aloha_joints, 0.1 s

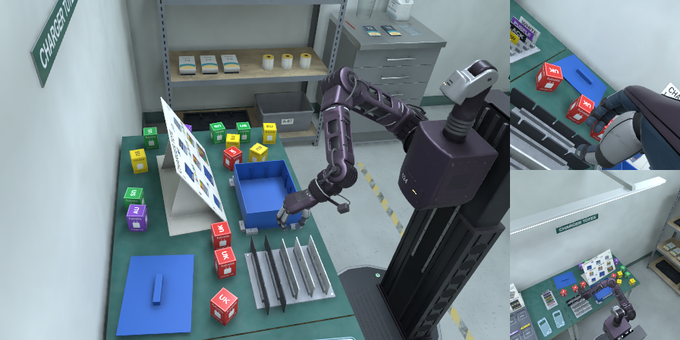R joints 123 3 -120 102 73 -64 107, 513 83 196, 9 1 -100, 99 -4 9, 23, tips 13 21 105, 20 57 105, 5 57 105, -9 34 56, -18 33 50. Torso joints 614. Base. Camera 796 756 998, -19 -74 -65, -98 20 6
[2.138, 0.055, -2.089, 1.774, 1.271, -1.123, 1.873, 0.29, 0.013, 0.021, 0.105, 0.020, 0.057, 0.105, 0.005, 0.057, 0.105, -0.009, 0.034, 0.056, -0.018, 0.033, 0.050, 0.614, 0.000, 0.000, 0.000]

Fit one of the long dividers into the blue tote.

[1.952, -0.015, -2.101, 1.647, 1.077, -1.125, 1.903, 0.19, 0.013, 0.028, 0.103, 0.019, 0.052, 0.104, 0.005, 0.053, 0.104, -0.009, 0.034, 0.054, -0.018, 0.033, 0.049, 0.615, 0.000, 0.000, 0.000]
